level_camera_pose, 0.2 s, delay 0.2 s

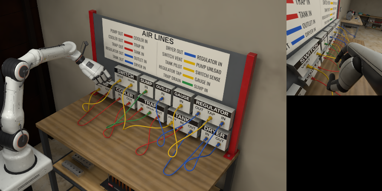R -244 962 1733, 30 88 37, 78 0 -62, 31, tips 23 30 157, 23 102 158, 9 62 105, -14 57 94, -30 55 85. Base. Camera 1251, 0 53 85, 100 0 0
R439741683530588537578500438031t500500500i500500500m500500500r500500500l500500500 B500500500

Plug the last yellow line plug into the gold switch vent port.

R436739679529588537578500437030t500501499
